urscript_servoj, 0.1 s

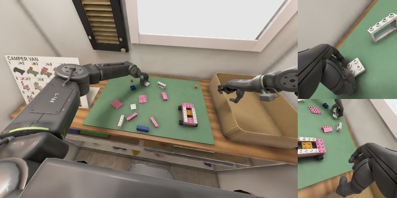R joints 111 80 -108 115 99 -54 -8, 474 -297 182, 0 0 -100, 76 65 0, 22, tips 14 15 91, 13 64 92, 5 37 62, -9 34 55, -18 33 50. L joints 86 25 -111 58 101 -31 9, 680 121 27, -6 -13 -99, -91 41 0, 16, tips 14 -19 91, 14 -58 91, 5 -37 59, -8 -33 52, -18 -33 48. Torso joints 675. Base. Head 8 51. Camera 129 11 539, 62 9 -78, 15 -99 0
servoj([1.9305, 1.4022, -1.8841, 2.0067, 1.7198, -0.9404, -0.1368]) # right
rq_move(184) # right
set_thumb([0.014, 0.015, 0.091]) # right
set_index([0.013, 0.064, 0.092]) # right
set_middle([0.005, 0.037, 0.062]) # right
set_ring([-0.009, 0.034, 0.055]) # right
set_little([-0.018, 0.033, 0.050]) # right
servoj([1.4941, 0.4409, -1.9325, 1.0200, 1.7708, -0.5367, 0.1558]) # left
rq_move(204) # left
set_thumb([0.014, -0.019, 0.091]) # left
set_index([0.014, -0.058, 0.091]) # left
set_middle([0.005, -0.037, 0.059]) # left
set_ring([-0.008, -0.033, 0.052]) # left
set_little([-0.018, -0.033, 0.048]) # left
set_torso([0.675])
set_base([0.000, 0.000, 0.0000])
set_head([0.1481, 0.8949])

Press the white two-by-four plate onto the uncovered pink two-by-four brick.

servoj([1.9311, 1.4020, -1.8837, 2.0067, 1.7192, -0.9414, -0.1351]) # right
rq_move(183) # right
set_thumb([0.013, 0.015, 0.091]) # right
set_index([0.013, 0.064, 0.091]) # right
servoj([1.6650, 0.4070, -2.1339, 1.2459, 1.5665, -0.4714, 0.6375]) # left
rq_move(251) # left
set_thumb([0.014, -0.025, 0.089]) # left
set_index([0.015, -0.050, 0.089]) # left
set_middle([0.005, -0.037, 0.057]) # left
set_ring([-0.008, -0.033, 0.051]) # left
set_little([-0.017, -0.033, 0.047]) # left
set_base([0.000, 0.000, -0.0001])
set_head([0.1463, 0.8947])
